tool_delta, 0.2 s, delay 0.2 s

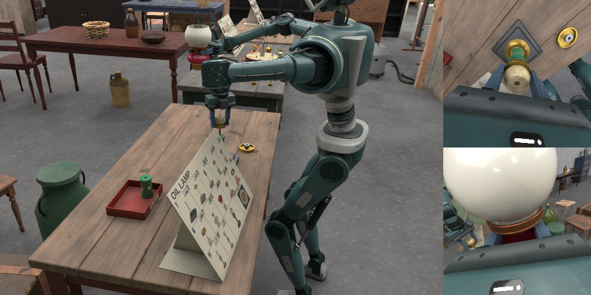R -107 404 1674, -68 1 -73, -73 -1 68, 53. L 2 604 1323, 0 100 0, 93 0 38, 51. Base. Camera 805, 1 48 88, 100 -1 0

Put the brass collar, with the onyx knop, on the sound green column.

R502500500500500500497 L500501534500500500496 B500500500
